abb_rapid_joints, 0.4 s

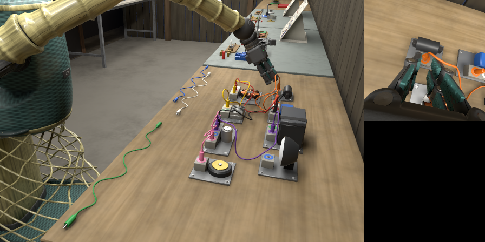R joints 121 -16 27 60 -54 -43 73, 1003 161 79, 55 -10 -83, -23 -97 -3, 22. Torso joints 489. Base. Camera 755 -1140 501, -8 89 -44, 100 10 0
MoveAbsJ [120.9,-15.7,27.3,59.9,-54.1,-43.1,72.6], vmax, fine, tool0;
g_MoveTo 21.7;
Set_torso [489.2];
Set_base [0.0,0.0,0.0];

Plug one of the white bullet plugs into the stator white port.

MoveAbsJ [125.9,-11.0,36.2,60.7,-43.4,-51.9,76.7], vmax, fine, tool0;
g_MoveTo 30.9;
